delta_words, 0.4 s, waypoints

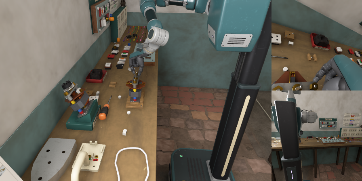R 4 440 920, -1 100 -1, -77 0 64, 7, tips 14 31 124, 16 61 125, 7 44 67, -10 40 60, -22 40 54. Base. Camera 1375, 0 51 86, 100 0 0

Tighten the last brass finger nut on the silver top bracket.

R up 2 tipaway 1 ccw 51 open 4t500497500i499504500m500499503r500500502l501499502 B500500500
